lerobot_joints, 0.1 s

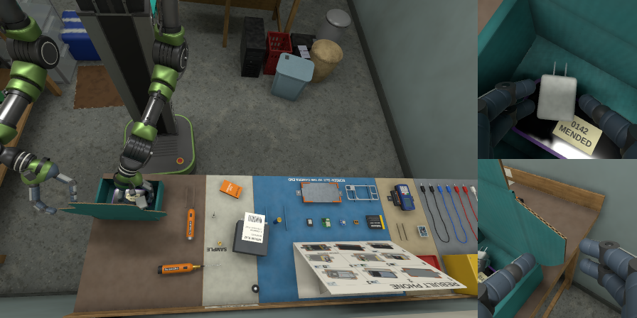R joints 16 -1 89 64 -86 16, 581 -177 163, 78 38 -50, 47 -88 7, 45, tips 0 -32 146, 12 30 146, -12 30 146. L joints -23 4 75 27 -36 103, 564 24 37, 46 13 -88, 27 -96 0, 45, tips 0 31 145, 12 -31 147, -12 -31 147. Torso joints 785. Base. Camera 819 251 958, -38 17 -91, 15 98 12
{"right_j1.pos": 15.9, "right_j2.pos": -0.8, "right_j3.pos": 88.6, "right_j4.pos": 64.5, "right_j5.pos": -86.2, "right_j6.pos": 16.4, "right_grip.pos": 35, "right_thumb_x.pos": 0.0, "right_thumb_y.pos": -31.5, "right_thumb_z.pos": 145.7, "right_index_x.pos": 11.5, "right_index_y.pos": 30.5, "right_index_z.pos": 146.4, "right_middle_x.pos": -11.5, "right_middle_y.pos": 30.2, "right_middle_z.pos": 146.5, "left_j1.pos": -23.5, "left_j2.pos": 4.2, "left_j3.pos": 74.8, "left_j4.pos": 26.8, "left_j5.pos": -36.5, "left_j6.pos": 102.8, "left_grip.pos": 35, "left_thumb_x.pos": 0.0, "left_thumb_y.pos": 31.1, "left_thumb_z.pos": 145.4, "left_index_x.pos": 11.5, "left_index_y.pos": -30.6, "left_index_z.pos": 146.7, "left_middle_x.pos": -11.5, "left_middle_y.pos": -30.5, "left_middle_z.pos": 146.7, "t1.pos": 785.3, "forward.pos": 0.0, "left.pos": 0.0, "turn_left.pos": 0.0}

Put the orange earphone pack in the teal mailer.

{"right_j1.pos": 15.9, "right_j2.pos": -0.8, "right_j3.pos": 88.6, "right_j4.pos": 64.5, "right_j5.pos": -86.3, "right_j6.pos": 16.4, "right_grip.pos": 36, "right_thumb_x.pos": 0.0, "right_thumb_y.pos": -31.8, "right_thumb_z.pos": 145.7, "right_index_x.pos": 11.5, "right_index_y.pos": 30.5, "right_index_z.pos": 147.1, "right_middle_x.pos": -11.5, "right_middle_y.pos": 30.1, "right_middle_z.pos": 147.1, "left_j1.pos": -23.5, "left_j2.pos": 3.8, "left_j3.pos": 76.5, "left_j4.pos": 26.0, "left_j5.pos": -37.6, "left_j6.pos": 103.7, "left_grip.pos": 36, "left_thumb_x.pos": 0.0, "left_thumb_y.pos": 31.3, "left_thumb_z.pos": 145.4, "left_index_x.pos": 11.5, "left_index_y.pos": -30.3, "left_index_z.pos": 146.7, "left_middle_x.pos": -11.5, "left_middle_y.pos": -30.1, "left_middle_z.pos": 146.7, "t1.pos": 785.3, "forward.pos": 0.0, "left.pos": 0.1, "turn_left.pos": 0.0}
